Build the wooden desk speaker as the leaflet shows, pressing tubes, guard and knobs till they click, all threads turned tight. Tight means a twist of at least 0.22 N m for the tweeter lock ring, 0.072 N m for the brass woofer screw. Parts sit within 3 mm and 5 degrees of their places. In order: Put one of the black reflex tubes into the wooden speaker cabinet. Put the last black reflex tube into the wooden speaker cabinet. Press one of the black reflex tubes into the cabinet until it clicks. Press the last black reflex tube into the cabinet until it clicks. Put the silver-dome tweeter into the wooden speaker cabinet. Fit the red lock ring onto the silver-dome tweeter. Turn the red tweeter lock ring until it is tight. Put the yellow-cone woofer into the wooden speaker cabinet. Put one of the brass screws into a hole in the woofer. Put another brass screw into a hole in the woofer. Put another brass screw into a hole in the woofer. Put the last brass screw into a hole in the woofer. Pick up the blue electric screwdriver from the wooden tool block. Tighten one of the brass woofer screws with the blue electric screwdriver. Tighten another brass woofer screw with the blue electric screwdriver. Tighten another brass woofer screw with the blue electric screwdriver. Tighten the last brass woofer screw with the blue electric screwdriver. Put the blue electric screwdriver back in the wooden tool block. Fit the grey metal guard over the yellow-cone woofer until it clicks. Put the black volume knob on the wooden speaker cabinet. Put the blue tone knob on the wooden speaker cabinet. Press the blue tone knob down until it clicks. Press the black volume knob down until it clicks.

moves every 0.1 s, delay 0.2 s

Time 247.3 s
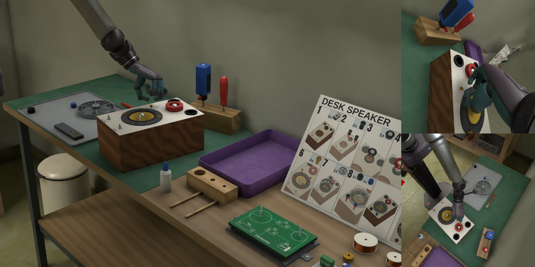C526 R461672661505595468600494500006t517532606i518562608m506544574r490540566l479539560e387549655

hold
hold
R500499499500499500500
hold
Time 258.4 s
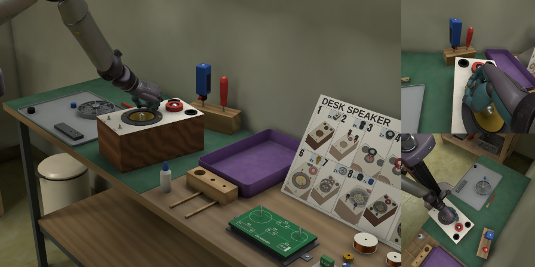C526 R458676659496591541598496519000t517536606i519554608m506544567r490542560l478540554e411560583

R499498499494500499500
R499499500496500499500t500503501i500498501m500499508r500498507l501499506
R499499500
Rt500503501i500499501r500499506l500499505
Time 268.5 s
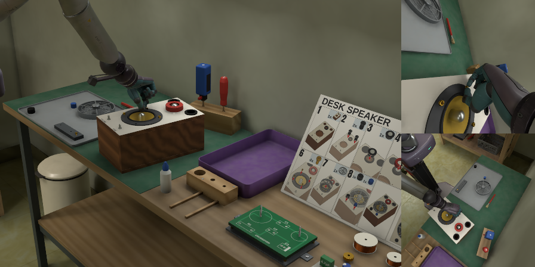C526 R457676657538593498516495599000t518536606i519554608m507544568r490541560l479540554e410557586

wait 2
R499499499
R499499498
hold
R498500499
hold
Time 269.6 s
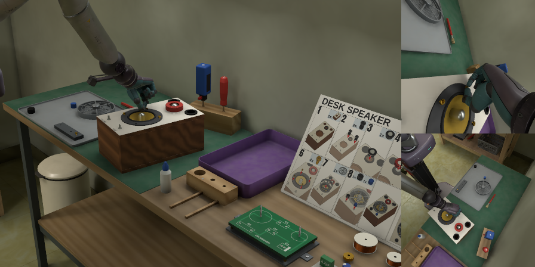C526 R457676657538593498516495599000t518536606i519554608m507544568r490541560l479540554e410557586

Rt500501500i500499500
Rt501500500i500499500
Rt500498500i500502500
Rt500495500i499504499
hold
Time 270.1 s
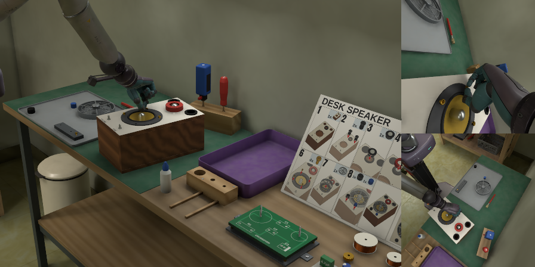C526 R457676657538593498516495599000t518536606i519554608m507544568r490541560l479540554e410557586

Rt500498500i499505500m500500501r500500501l500500501
Rt500501500m500500502r500500502l500500502
Rr500501503l500500503
Ri500501500m500500502r500500503l500500502
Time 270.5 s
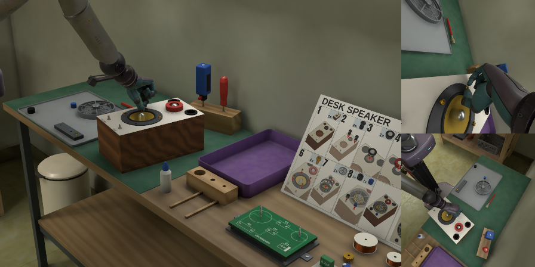C526 R456676657538593498516496599005t518531606i518558607m507544568r490541560l479540555e410557586

Rm500500502l500500502
Rm500500502r500500502
Rm500500502r500500502
Rm500500502l500499501
Rr500499501
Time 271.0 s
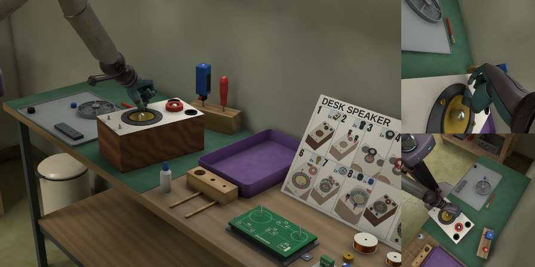C526 R457676657538593498516495599005t518533606i518561608m507544572r490541565l478540558e410557586

Rm500500502
Rl501500501
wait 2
R499496500
R499493500
R499488500500501500500
R499486499500503500500
R499488500500507500500
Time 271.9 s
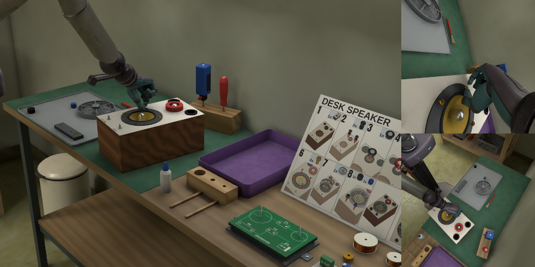C526 R457675657538593498516495599005t518533606i518561608m507544574r490540566l479539560e409556585

R499491500500511501500
R499495500500515501500
R499496499500516501500
R499497499500517501500
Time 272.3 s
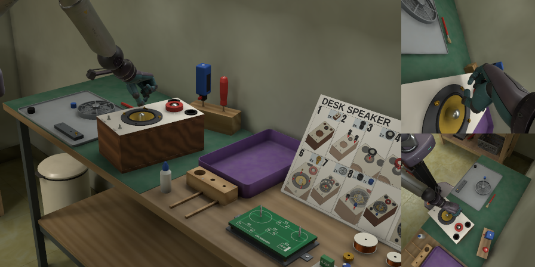C526 R457671657537593496523495597005t518533606i518561608m507544574r490540566l479539560e407550591

R499497499500518501500
R500497499501518501500
R500498499501518502500
R500498499501519502500
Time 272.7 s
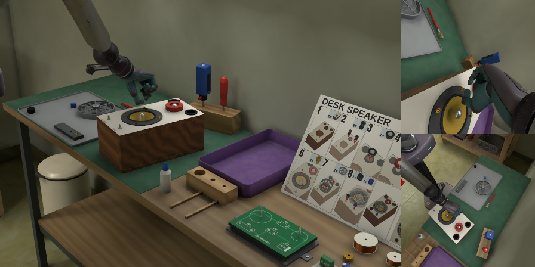C526 R456670656534593489542496590005t518533606i518561608m507544574r490540566l479539560e404544606

R499498499502519502500
R499497499502520501500
R499498499502520502500
R499498499502521502500
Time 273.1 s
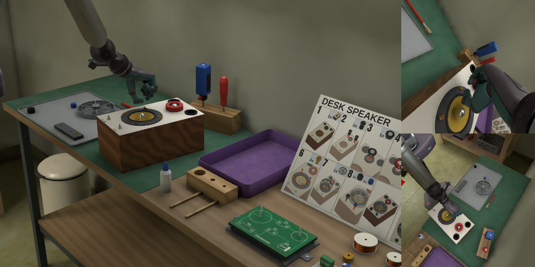C526 R457670656529594484560496580005t518533606i518561608m507544574r490540566l479539560e400541619

R500499499503521502500
R500498499504521501500
R500499499504521501500
R499499499504522502500
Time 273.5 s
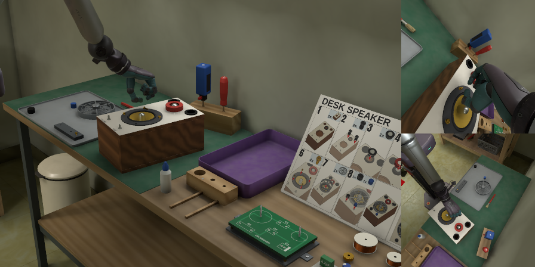C526 R456670656521596480580495560005t518533606i518561608m507544574r490540566l479539560e395539630

R499499499504522502500e485503531
R499499499505522501500
R499499498505522500500
R499500498505523500500
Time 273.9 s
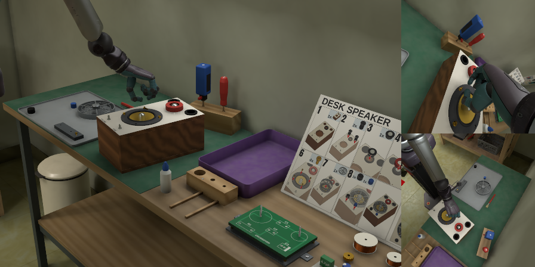C526 R456670656514597481593494537005t518533606i518561608m507544574r490540566l479539560e390540641

R499500498505523500500
R499500499506523499500
R499499498506523499500
R499500498506523498500
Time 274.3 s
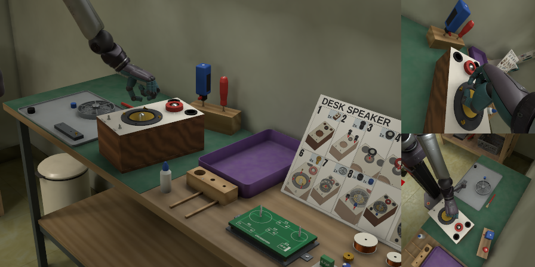C526 R456670656509598484599493514005t518533606i518561608m507544574r490540566l479539560e384542652

R498500498506523498500
R498501498506523497500
R498501498506524497500
R498501498506524497500
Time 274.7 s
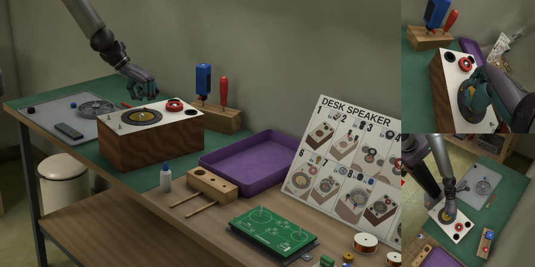C526 R456670656507599489599492485005t518533606i518561608m507544574r490540566l479539560e379545659

R499501498505523497500
R499500498505523496500
R499501499505523495500
R498500500505522494500e501508506
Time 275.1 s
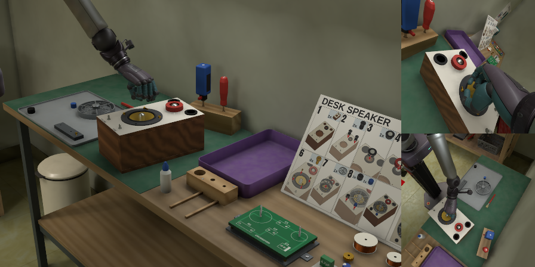C526 R455670656508600494590490457005t518533606i518561608m507544574r490540566l479539560e382545658

R498501499505522494500
R499501499504522494500
R499501499504522494500
R499501500503522493500
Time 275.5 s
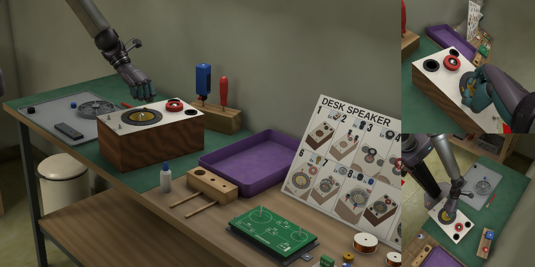C526 R455670656514599498572489431005t518533606i518561608m507544574r490540566l479539560e382547659

R499501500503521493500
R498501500502521493500e502513510
R499501499502521493500
R499502499501520493500
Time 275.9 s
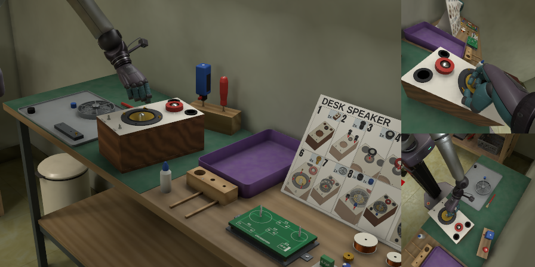C526 R455671656520598498553487416005t518533606i518561608m507544574r490540566l479539560e383551661

R499502500501520493500
R499502500500519493500
R499502500500519493500
R499502499500519493500
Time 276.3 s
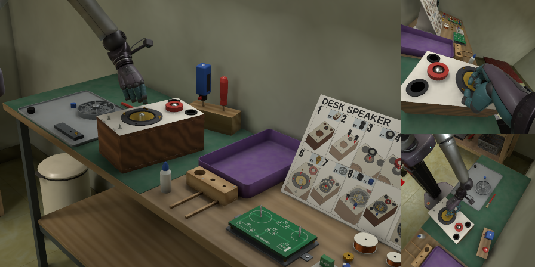C526 R455672656528596493526485404005t518533606i518561608m507544574r490540566l479539560e384555664

R499502500500519493500
R499502499499518494500
R500503500498517494500e512518499
R500503499498517494500e516518495
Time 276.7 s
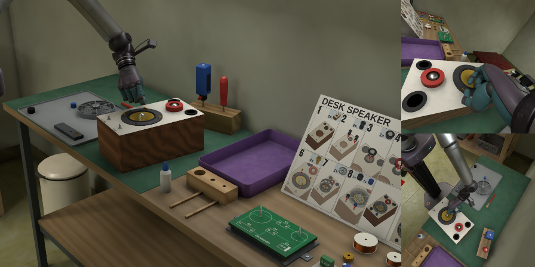C526 R455672656533593487504484401005t518533606i518561608m507544574r490540566l479539560e386560666

R500504499498516494500e517518493
R500502499499511496500e512513495
hold
hold
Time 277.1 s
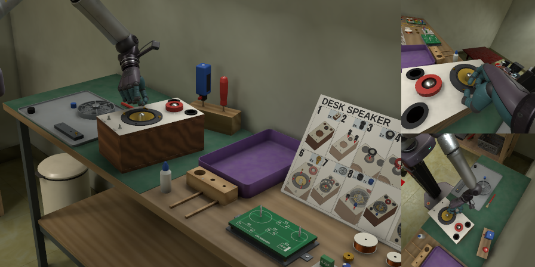C526 R456673656537590476479483404005t518533606i518561608m507544574r490540566l479539560e391566665

hold
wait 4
R499503498
R499506498
R499508497
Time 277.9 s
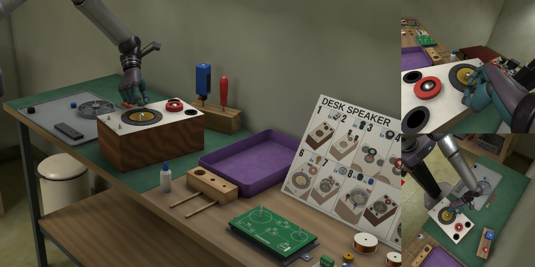C526 R456674656537589474475483405005t518533606i518561608m507544574r490540566l479539560e392568664

R500507498
hold
hold
hold
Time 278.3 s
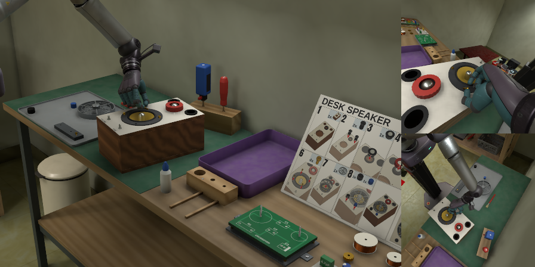C526 R455676656537589474475483405005t518533606i518561608m507544574r490540566l479539560e393570665

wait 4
R499500500500502500500
R499500501500504500500
R499500502500505500500
R499500502500505500500e507507496
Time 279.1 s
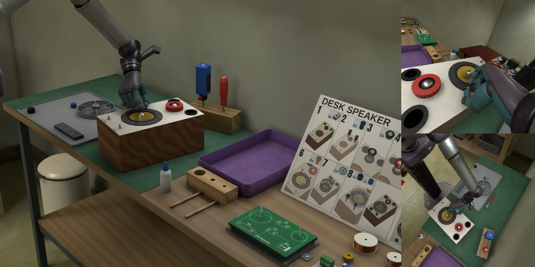C526 R455677656537589474474483405005t518533606i518561608m507544574r490540566l479539560e393570665

R499501500500504500500e509506494
Re508504494
R500501499
hold
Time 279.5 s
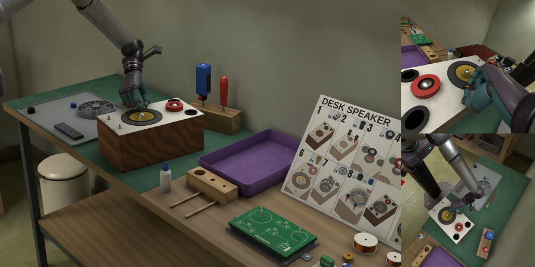C526 R455677657535589472469483407005t518533606i518561608m507544574r490540566l479539560e395572664

hold
Rt499500501
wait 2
Rt499504500i500495500
hold
Ri501495500
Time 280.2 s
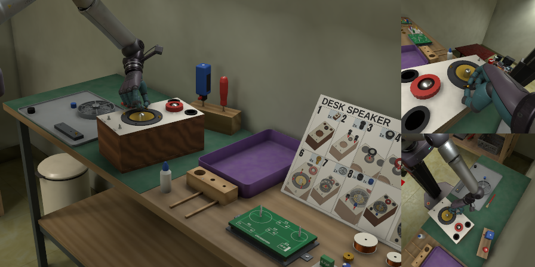C526 R455677657535589472468483407004t518534606i518561608m507544574r490540566l479539560e396572663

Rt500500501i500499500
Rt500499499i500498499m500500499l500500499
Rt500500498i500498498m500500497r500500497l500500497
Rt500501498i501496498
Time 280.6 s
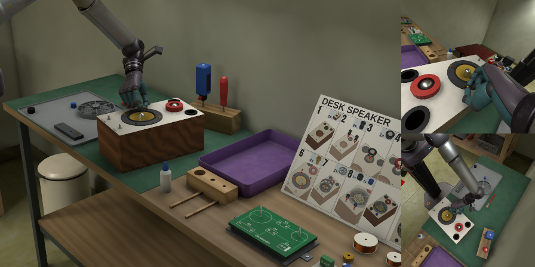C526 R455677657535589472468483407000t517536607i519557608m507544574r490540566l479539560e396572663

Rt500501499i500498499m500500497r500500497
Rm500500497r500501498l500500498
Rt500502500l500501498
Rr499501498
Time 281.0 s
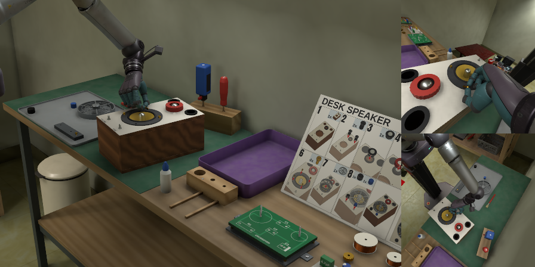C526 R455677657535589471468483407000t517536605i519556607m507544571r491540563l479539557e396572663

hold
hold
hold
hold
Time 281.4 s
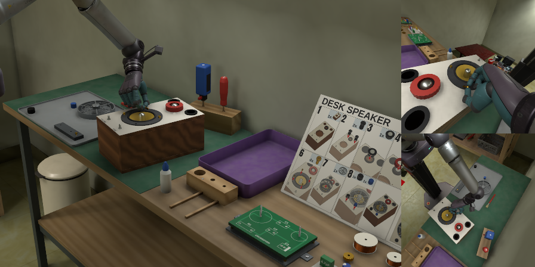C526 R455677657535589471468483407000t517536606i519556607m507544569r490541561l479540555e396572663

R499499499
R499498499
R500497499
R500496499
R500496499
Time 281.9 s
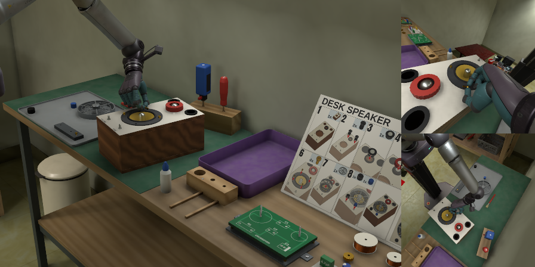C526 R455677657535589471468483407000t517536606i519556607m507544569r490541561l479540555e396572663

R499496499
R499496498
hold
hold
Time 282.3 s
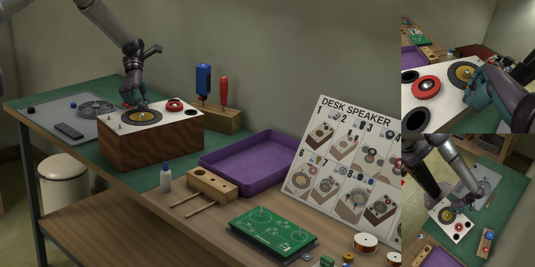C526 R455676657535589472468483407000t517536606i519556607m507544569r490541561l479540555e395571663

R500499499
hold
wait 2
R499498498500496501500
R499497497501491503500
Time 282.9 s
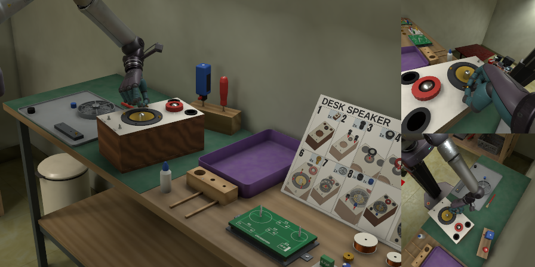C526 R455675657535589471468483407000t517536606i519556607m507544569r490541561l479540555e395571662

R499496497501487505500
R499496497501486506500
R499496496501486506500
R500496496500485506500
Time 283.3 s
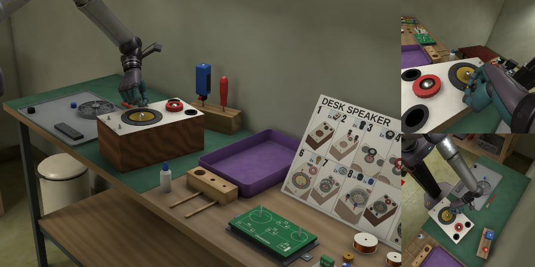C526 R455675656535590474474483405000t517536606i519556607m507544569r490541561l479540555e395568662

R500496496500485506500
R500496497500484506500
R500497497500484506500
R500497497499483506500
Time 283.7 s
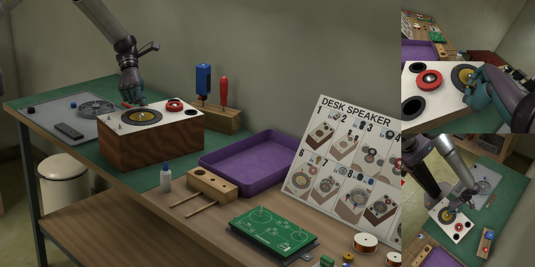C526 R455674656532593480493482402000t517536606i519556607m507544569r490541561l479540555e393563660

R500498496498482507500
R501498496498482507500
R501499496498482507500
R501498497498481507500
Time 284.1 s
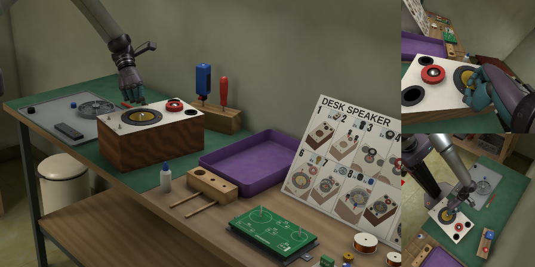C526 R455673655528595486517481403000t517536606i519556607m507544569r490541561l479540555e392558658

R501498497497481507500
R501498497496480507500
R502499497496480506500e496492498
R502499496496480506500
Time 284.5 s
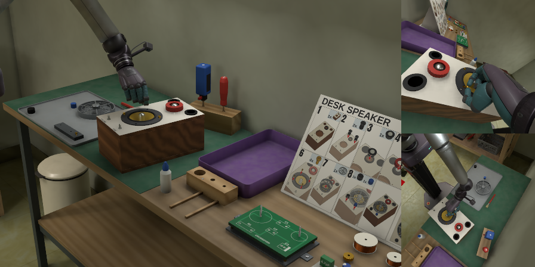C526 R455673654522597489540481411000t517536606i519556607m507544569r490541561l479540555e392554656

R502498497495480506500
R502498497495479506500
R502499498494479506500
R502499498494479505500
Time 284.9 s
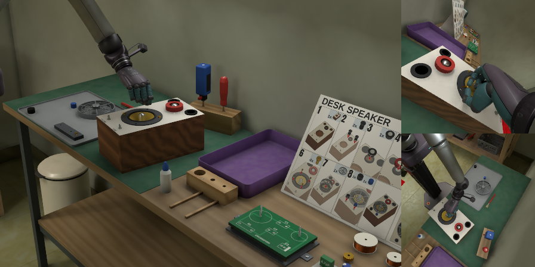C526 R456672654517598489562480424000t517536606i519556607m507544569r490541561l479540555e390551655

R502498499493479505500
R502498499493479505500
R502498499493478504500
R502499498493478503500
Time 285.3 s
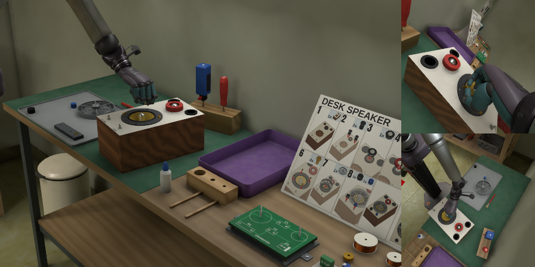C526 R457672653514598485581480445000t517536606i519556607m507544569r490541561l479540555e389549654

R502499499492478503500
R502499499492478502500e494499505
R502498500492478502500
R501499500492478501500
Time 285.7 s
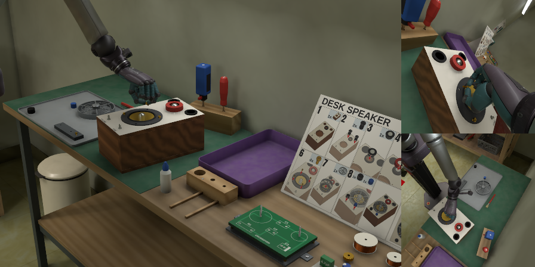C526 R458672653514597479593480470000t517536606i519556607m507544569r490541561l479540555e388547654

R501498501492479501500
R501499500491479500500
R501499501491478499500
R501499500492478499500
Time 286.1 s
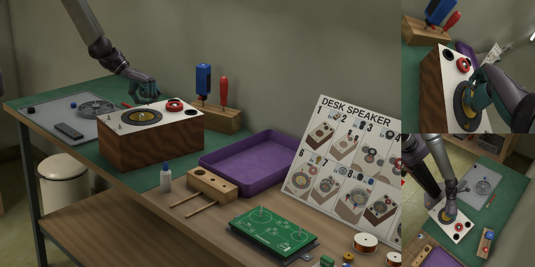C526 R459671653518595474598480498000t517536606i519556607m507544569r490541561l479540555e386547655

R501499500492478499500
R501499500492479498500
R500499501492479497500
R500499501493479497500
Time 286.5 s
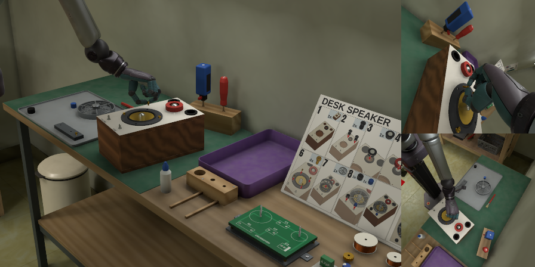C526 R459671653527591470595481526000t517536606i519556607m507544569r490541561l479540555e387546653

R499499501493479497500
R500499501493479496500
R499499501494479496500
R499500501494480495500
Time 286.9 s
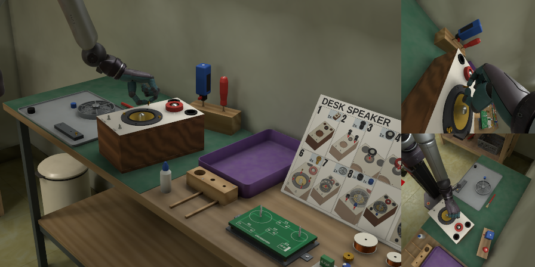C526 R460671654538587469584482551000t517536606i519556607m507544569r490541561l479540555e390546649

R499500500494480495500
R499500501494481495500e511503486
R499500500495481495500
R498500500496481495500
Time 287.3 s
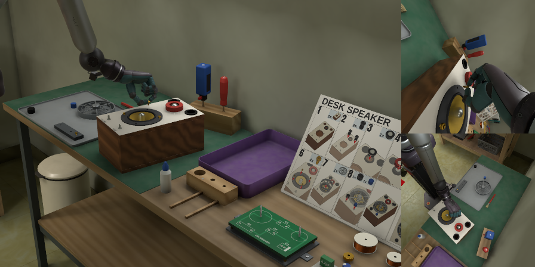C526 R460670654550582473568482571000t517536606i519556607m507544569r490541561l479540555e394546645

R498501500496481494500
R498501500497482494500
R498502500497483494500
R498502500497484495500
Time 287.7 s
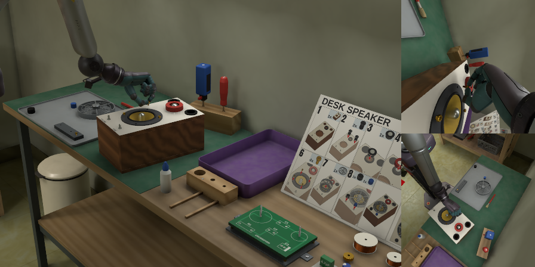C526 R461670655561577481548483586000t517536606i519556607m507544569r490541561l479540555e398548640

R498502500497484495500
R499502499498484494500
R499501499498485494500
R498502499499485494500
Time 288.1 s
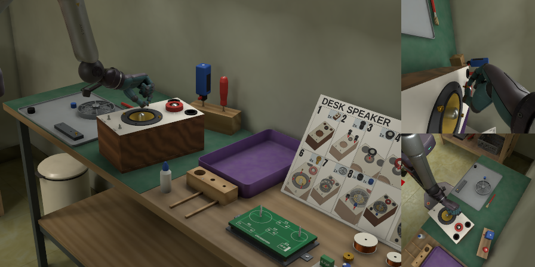C526 R460671656568572491529485595000t517536606i519556607m507544569r490541561l479540555e401550638

R498501500499486495500
R498502500499487495500
hold
hold
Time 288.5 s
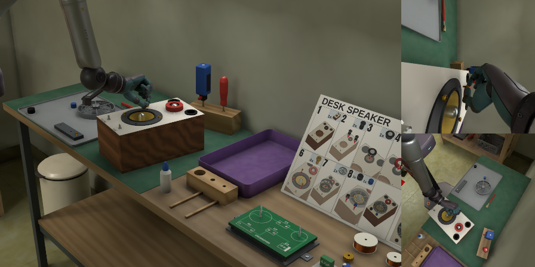C526 R460672656574567503509485598000t517536606i519556607m507544569r490541561l479540555e404553636

R499499499500499500500
R499499499
hold
hold
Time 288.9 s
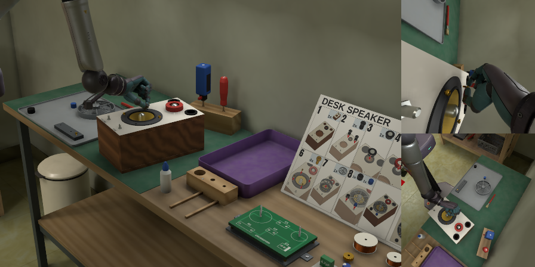C526 R460672656575565508502486599000t517536606i519556607m507544569r490541561l479540555e405555635

hold
R499500500
R498501499
R498502499
R498503499
hold
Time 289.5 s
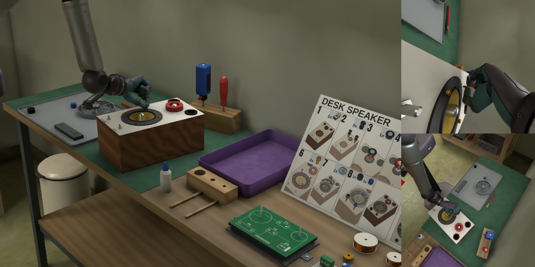C526 R460672656575565508502486599000t517536606i519556607m507544569r490541561l479540555e405555635

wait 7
R500500499
hold
hold
hold
hold
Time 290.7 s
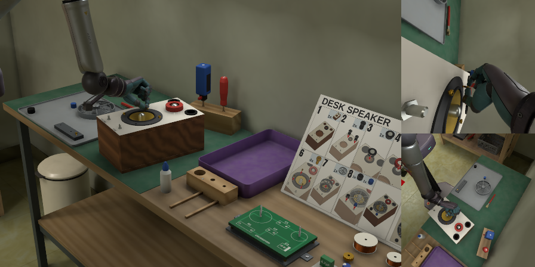C526 R460673656575565508502486599000t517536606i519556607m507544569r490541561l479540555e405556635

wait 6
R499500499
R499501499
hold
hold
hold
hold
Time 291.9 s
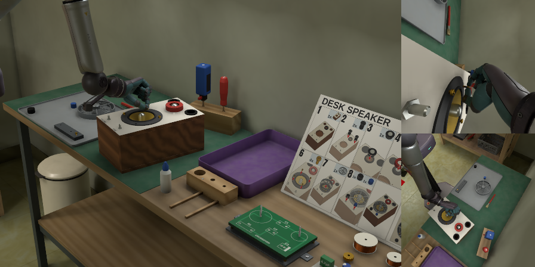C526 R460674656575565508502486599000t517536606i519556607m507544569r490541561l479540555e406556635

hold
hold
hold
R500500500
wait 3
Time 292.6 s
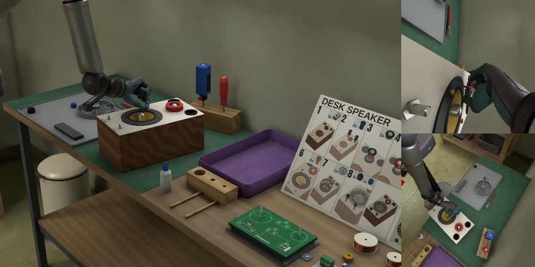C526 R460674656575566508502486599000t517536606i519556607m507544569r490541561l479540555e406556635

hold
R498499499
hold
R498500499
